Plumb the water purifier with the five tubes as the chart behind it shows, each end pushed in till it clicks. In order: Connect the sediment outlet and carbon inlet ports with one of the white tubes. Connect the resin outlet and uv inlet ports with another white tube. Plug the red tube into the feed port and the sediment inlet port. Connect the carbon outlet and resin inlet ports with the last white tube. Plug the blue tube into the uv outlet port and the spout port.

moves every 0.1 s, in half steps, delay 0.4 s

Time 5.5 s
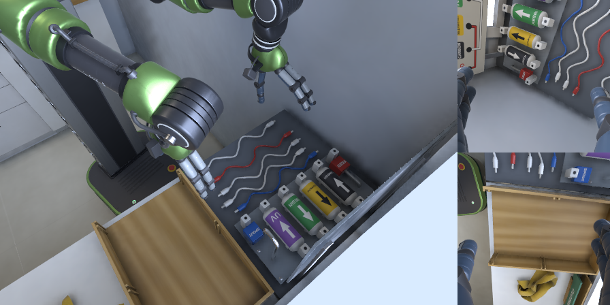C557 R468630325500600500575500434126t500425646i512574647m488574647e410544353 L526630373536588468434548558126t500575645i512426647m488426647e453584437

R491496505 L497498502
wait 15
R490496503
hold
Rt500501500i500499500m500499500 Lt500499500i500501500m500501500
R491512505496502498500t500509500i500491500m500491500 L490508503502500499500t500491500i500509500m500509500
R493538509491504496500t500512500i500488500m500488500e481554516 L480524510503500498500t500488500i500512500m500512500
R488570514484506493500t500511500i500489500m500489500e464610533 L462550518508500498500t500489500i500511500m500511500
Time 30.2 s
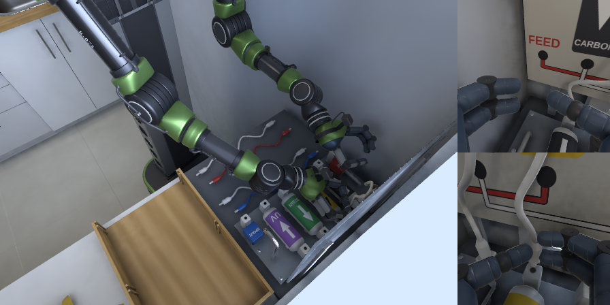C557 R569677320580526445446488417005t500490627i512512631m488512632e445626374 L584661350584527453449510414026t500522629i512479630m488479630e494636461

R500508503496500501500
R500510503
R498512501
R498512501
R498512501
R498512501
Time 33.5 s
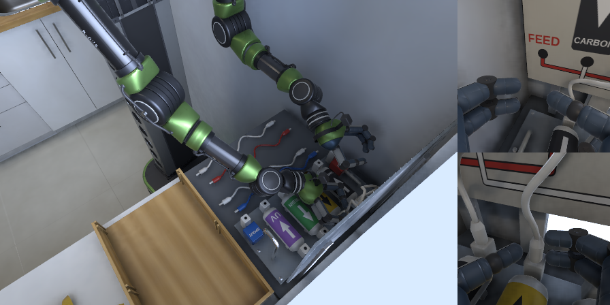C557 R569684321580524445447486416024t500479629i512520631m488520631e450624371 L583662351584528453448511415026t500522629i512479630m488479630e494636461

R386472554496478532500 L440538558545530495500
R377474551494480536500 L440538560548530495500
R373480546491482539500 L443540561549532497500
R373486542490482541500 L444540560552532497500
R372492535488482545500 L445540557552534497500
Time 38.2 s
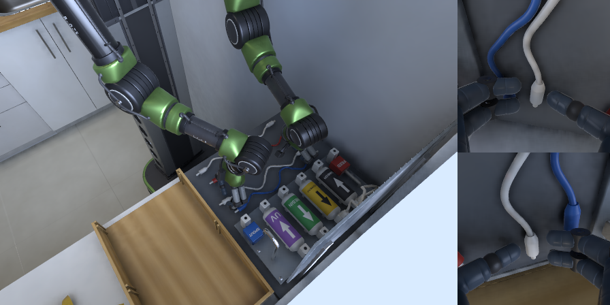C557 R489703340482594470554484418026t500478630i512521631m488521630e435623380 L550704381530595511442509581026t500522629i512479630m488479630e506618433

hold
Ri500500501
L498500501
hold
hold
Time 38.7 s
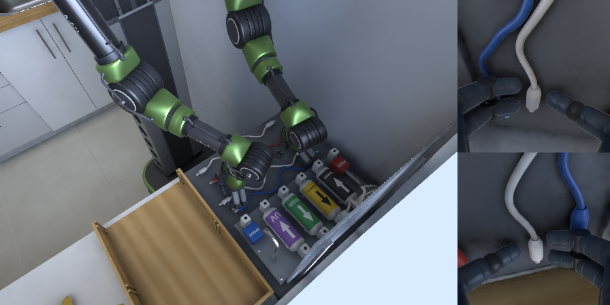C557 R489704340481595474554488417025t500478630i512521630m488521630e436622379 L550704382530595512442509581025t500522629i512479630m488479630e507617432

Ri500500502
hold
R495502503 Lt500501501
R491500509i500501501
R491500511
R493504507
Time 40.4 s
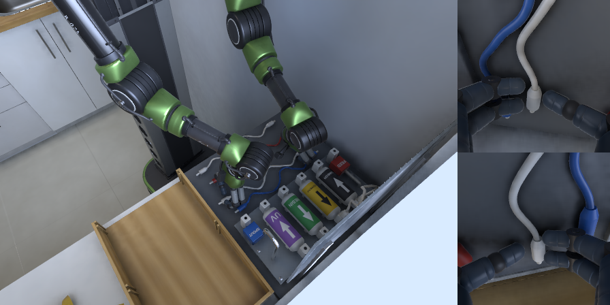C557 R488704341480595474555489417017t500483629i512516631m488517630e435622379 L550704382530595512442509581017t500517629i512483630m488484630e507618432

Rt500510492i500492494m500491494 Lt500492495i500506497m500507497
Rt500516487i500486491m500486491 Lt500485489i500512493m500513493
Rt500518486i500484491m500484491 Lt500481485i500516490m500517490
hold
Rt500515490 Lt500485489
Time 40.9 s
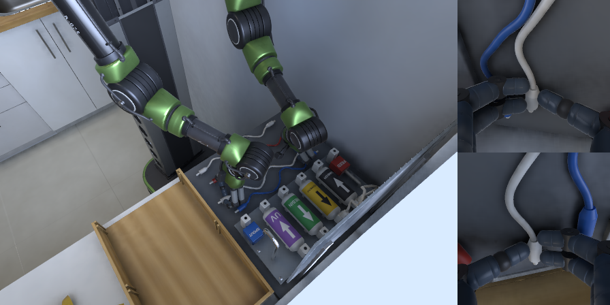C557 R488704341481595474555488417008t500488630i512512632m488513631e435622379 L550704382530595511442509581009t500512630i512488631m488486631e507618433

Rm500484490
Rt500512493i500487493m500487492
Rt500510495i500489494m500488493
hold
R497492502498504494500t500511494 L500492503492496499500
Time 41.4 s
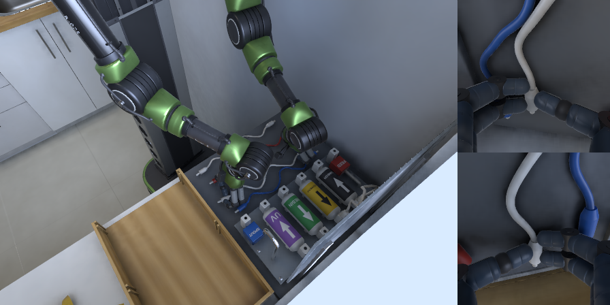C557 R488704341481595474555488417005t500490626i512512631m488513631e435622379 L550705382530595511442509581005t500509626i512488630m488487631e507618433

R495478503496508483500 L498480504479492495500
R496454501492514469500 L498458504461488491500
R499432498490520455500 L498434501447482488500
R507410493488526445500 L500412493439478490500
R520396486489528439500t500512492i500487492m500487492 L502396482437476494500
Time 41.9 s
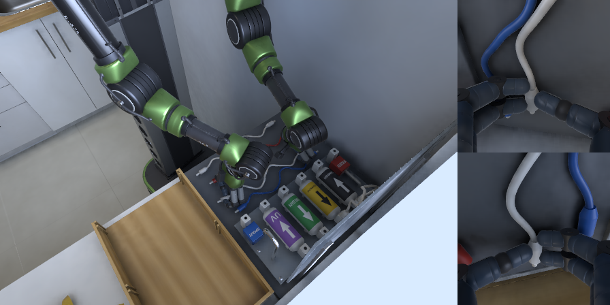C557 R488704341482595474553487416005t500490626i512512631m488513631e435623380 L550704382530595509441511580005t500509626i512488630m488487631e506618433

R533388477490528438500t500514491i500486491m500486491 L506392467437476498500
R544388466490528438500t500516489i500484490m500484490 L511392453441476503500
R554392459490528438500 L514396443443476506500
R562398456490528438500 L513400436445476510500
R567404452491528440500 L515406428447476511500
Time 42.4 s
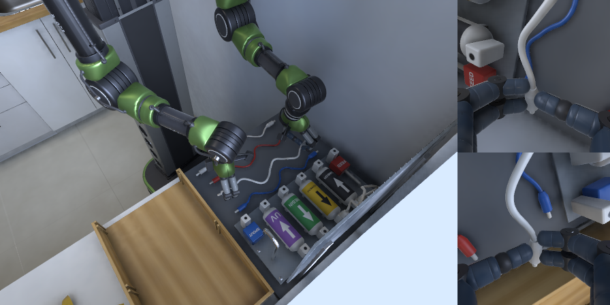C557 R490687340511594467530465411005t500490626i512512631m488513631e418627387 L550688379537590477432543560005t500509626i512488631m488487631e497626453

R573412448491528440500 L516412422448474513500
R581424442491528440500 L518424416449474514500
R588438437492530437500 L519436410448474517500
R592456432492532437500 L520450407445474520500
R595474430492534437500 L521462406442474519500
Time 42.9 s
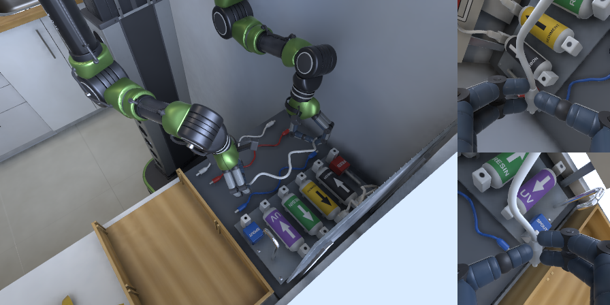C557 R504665330542579456493454411005t500491626i512512631m488513631e411628391 L553666365539577449421556525005t500509626i512488631m488487631e496627459

R595498430493536439500 L519480410441476520500
R592522429496538439500 L518496416440478523500
R580546433496538444500 L516510430441484525500
R564564442498536450500 L516520447444488525500
R547574449500532458500 L513526463449492524500
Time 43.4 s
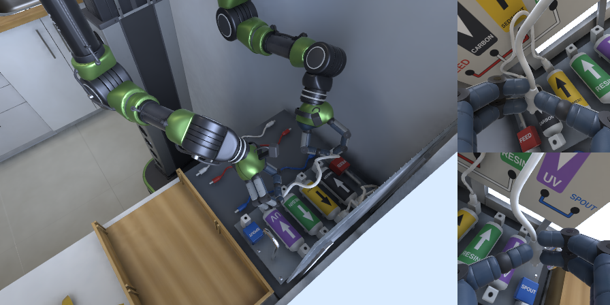C557 R524654315560552439453462420005t500491626i512512631m488513631e414627389 L558654344541559430413547487005t500509626i512488631m488487631e499626455

R531574461502528469500 L510526480457496523500
R518566470502522479500 L507522493468500518500
R506544484502514489500 L503512500481502511500
R500522493t500513492i500486492m500485491
Rt500510495i500489494m500488493 L497500502496500501500
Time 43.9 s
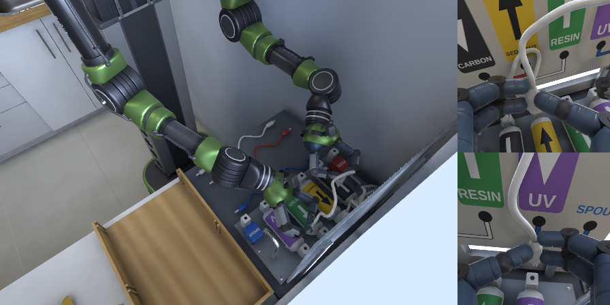C557 R539664301558529423424485437004t500491626i512512631m488513632e424626382 L561656330540535416409519464005t500509626i512488631m488487631e501625452

hold
Rt500510494
Ri500488493
hold
R498504501 L498504501
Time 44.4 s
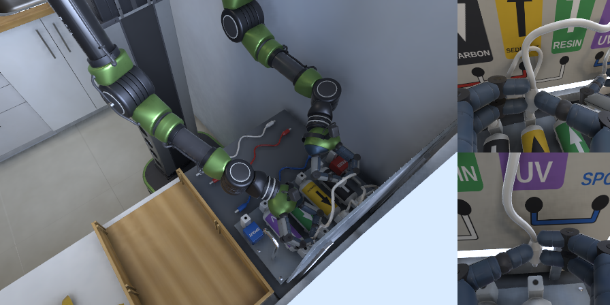C557 R541671298553526419418491443005t500491627i512512631m488513632e430624379 L562658330538528412408509463005t500509626i512488631m488487631e503624451

R498516501e503516498 L498516501e502516496
R498530501e502532499 L498530501e502532496
R498536501e502540499 L498536501e503540498
R498526501e502530499 L498526501e503530498
R498512501
hold
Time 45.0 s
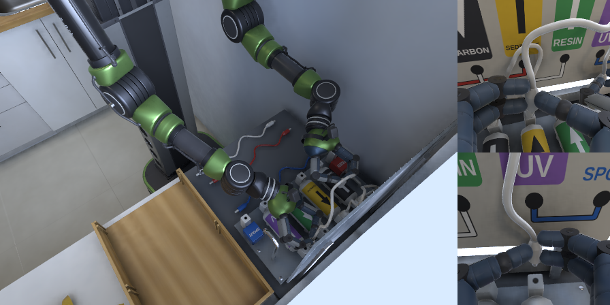C557 R541673298553526419418491443005t500491627i512512631m488513632e430624378 L562660330538528412408509463005t500509626i512488631m488487631e503625451

hold
hold
R497504502
R497508502
R495512503
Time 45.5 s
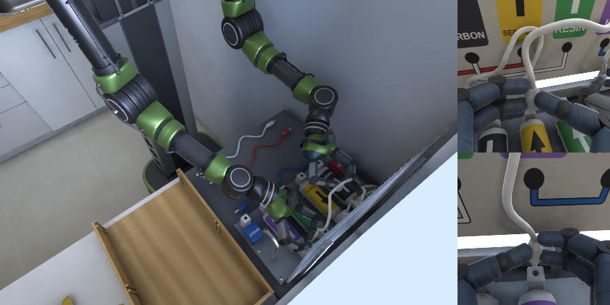C557 R541677298553526419418491443005t500491627i512512631m488513632e430630378 L562665330538528412408509463005t500509626i512488631m488487631e503631451

R497512502
R497512502
R498512501 L498498501
R498512501
R498512501
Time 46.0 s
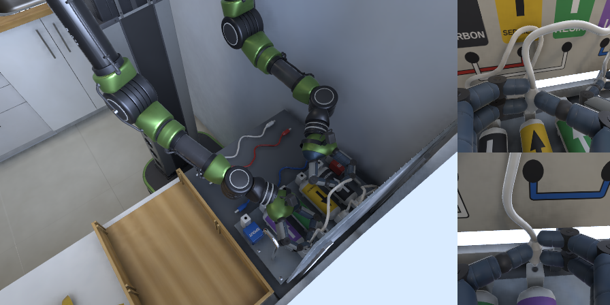C557 R540679298553526419418491443005t500491627i512512631m488513632e430630378 L562665330538528412408509463005t500509626i512488631m488487631e503630451

R498512501
R497514502501500502500t500512493i500487492m500487492
R497516502t500514491i500486491m500485491
R497520502t500515489i500484490m500484489
R497520502
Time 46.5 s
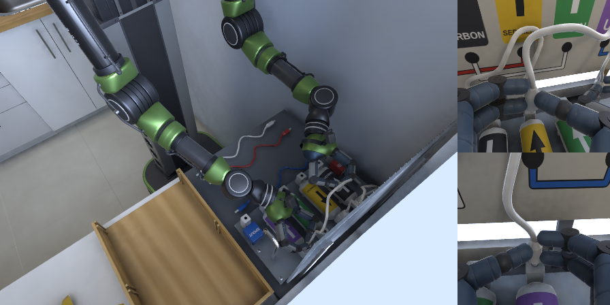C557 R540682298553525419418491443005t500491627i512512631m488513632e431629378 L562665330538528412408509463005t500509626i512488631m488487631e503630451

R495524503
R493526505
R493530505
R493526505
R493532505
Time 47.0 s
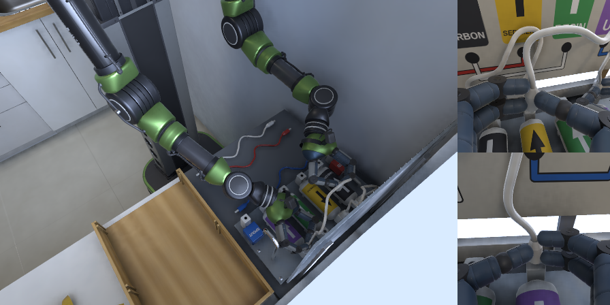C557 R541683298553525419418491443005t500491626i512512631m488513632e433629377 L561664330538528412408509463005t500509626i512488631m488487631e503630451

R500500500500500500500
hold
hold
hold
hold
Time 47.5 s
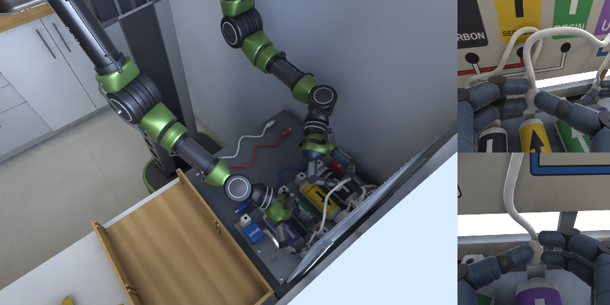C557 R541684298553525419418491443005t500491626i512513631m488514631e434628376 L561664330538528412408509463005t500509626i512488631m488487631e503630451

hold
Rt500514491i500484491m500484490
R500500503t500506496i500491494m500490494
R498500504t500495501i500502498m500501497
R496500505t500488504i500508500m500507499
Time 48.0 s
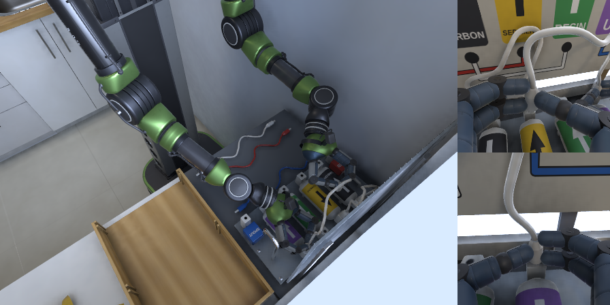C557 R541684298553525419418491443005t500491626i512512631m488513631e433629376 L562665330538528412408509463005t500509626i512488631m488487631e503630451

R496500508t500486504i500508500m500508499 L497498500
R494496512i500508501m500507501 L496498498
R487492524499500496500t500496501i500503500m500503501 L492498496500498500500
R476488539500500493500 L488498494
R459480564499498491500t500501500i500499500 L482500486499496498500
R445474584499498488500 L478500479499496498500
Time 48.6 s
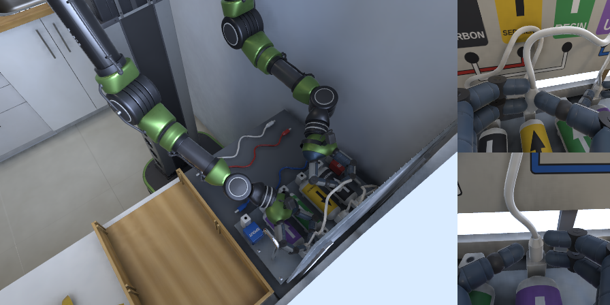C557 R541684299553525419418491443025t500478629i512520631m488520630e432629377 L562665330538528412408509463005t500509626i512488631m488487631e503630451

R433468595498496487500m500499500 L473502473498496497500
R424464594498492487500 L470502465498496497500
R413462575499488491500 L466504456496496498500
R407462549498486497500 L465508444497496500500
R419474504499498506500 L476528436498500501500
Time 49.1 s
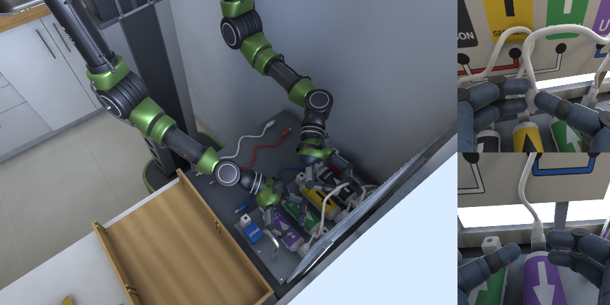C557 R534681310555522420418496443026t500478630i512521631m488521631e423632384 L559665327541527413409509460005t500509626i512488631m488487631e502630451

R440492464499510516500 L491552433500502503500
R464502450500514517500 L506562444502506503500
R480504458499512513500 L512558459505508504500
R488502477 L509536479
L503516493
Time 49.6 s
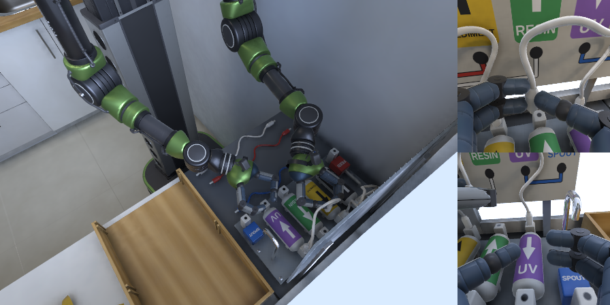C557 R516675321560521423421497438025t500478630i512521631m488520631e402633397 L553668316542525413409509459005t500509626i512488631m488487631e502629445

L498502501501502502500
hold
hold
hold
hold
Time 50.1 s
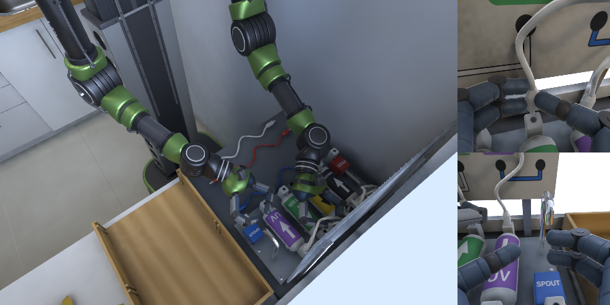C557 R512676314553524419418491443025t500478630i512521631m488520631e402633398 L554677308539528412408508462005t500509626i512488631m488487631e510622432

hold
L497502502
L495508503
L495512503500500497500
L498512504
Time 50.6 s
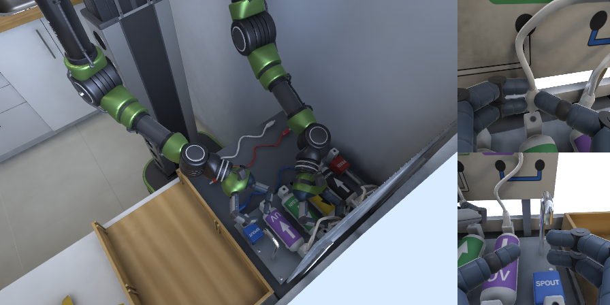C557 R512676314553524419418491443025t500478630i512521631m488520631e402633398 L554678308538528412408508463005t500509626i512488631m488487631e510622431

L500512503
L500512503500500500500
L498512501
L497512502
L498512501
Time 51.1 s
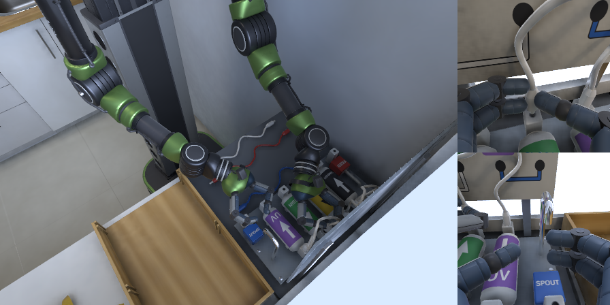C557 R512676314553524419418491443025t500478630i512521631m488520631e402633398 L554680309539528412408509463005t500509626i512488631m488487631e510622430

L498516504
L499518506
L499520506
L499520506
L499524506
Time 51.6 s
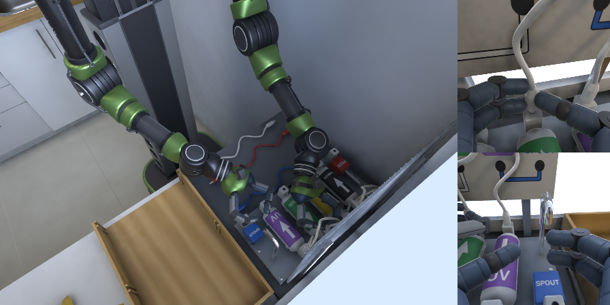C557 R512676314553524419418491443025t500478630i512521631m488520631e402633398 L554682308538528412408509463005t500509626i512488631m488487631e511620429

L499528506
L497530507
L497528507
R502500499 L497532507
L500500503
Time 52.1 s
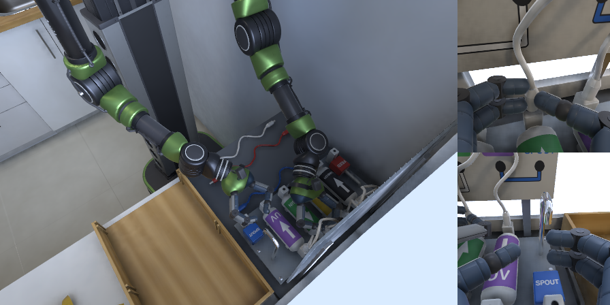C557 R512675315553524419418491443025t500478630i512521631m488520631e402633398 L554684309538527412408509463005t500509626i512488631m488487632e513619426

hold
hold
hold
hold
hold
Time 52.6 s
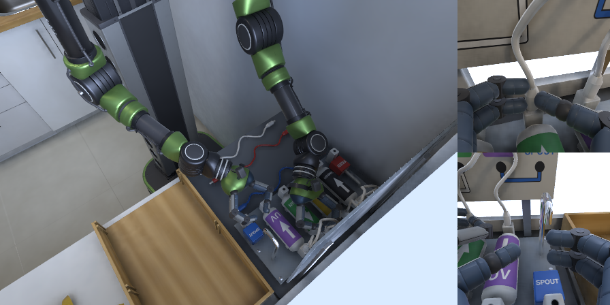C557 R512676315553524419418491443025t500478630i512521631m488520631e402633398 L554684308538528412408509463005t500509626i512488631m488487631e513618425

R497500502 L498500504t500487491i500514492m500514491
L497500507t500496497i500505496m500506495
R498500504 Lt500508502i500495499m500496498
R498500504498498501500 L496500508502502499500t500512503i500492500m500493499
R496500505500498503500 L494498509t500513504i500491500m500492500
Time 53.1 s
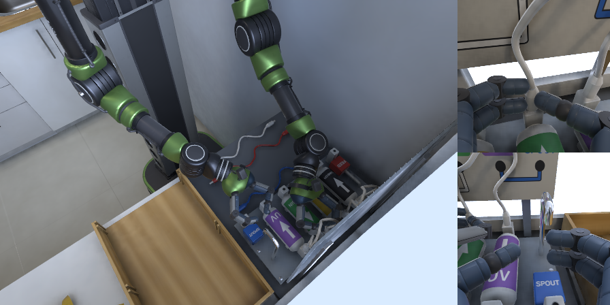C557 R512675314553524419418491443025t500478630i512521631m488520631e402633398 L554684308538528412408509463005t500509626i512488631m488487631e513619426

R495500506500498503500 L494494512502502499500i500494501
R488504514500494507500 L489490525506504498500t500503501i500498501m500498501
R480508524499490513500 L481486543511508495500i500501500
R469514539499484523500 L470478571519514492500i500501500
R460516551498478528500 L462474598523516488500t500499500
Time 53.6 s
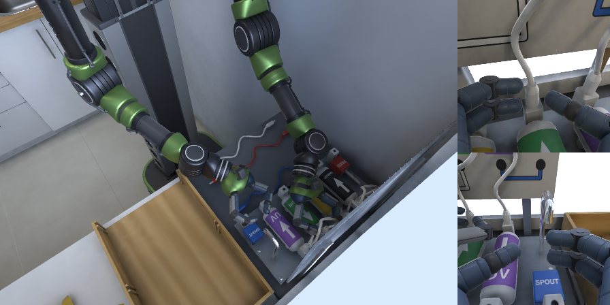C557 R512676315554525419419490443025t500478630i512521631m488520631e401633398 L553684309538529412407510463024t500521629i512480630m488481630e512620428

R453520558497476534500 L459472618528518485500
R451520562498476536500 L459474625532518482500
R453518561500478537500 L464478624534516483500
R453518561501478539500 L466484625536516482500
R454516560499478540500 L469488625537516483500
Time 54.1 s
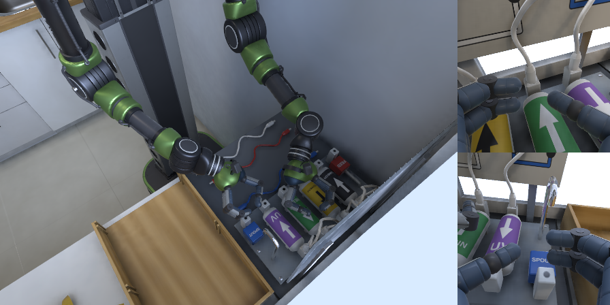C557 R507678322558532425427479435025t500478630i512521631m488520631e397633402 L548681322532537413405518473026t500522630i512480631m488480631e504628443

R454516560499478540500 L470492627537516483500
R455514561499478540500 L473494627539516482500
R457514560499478543500 L476500628540516484500
R459512559498478546500 L480504627543516484500
R459514556499478550500 L485512627546518485500
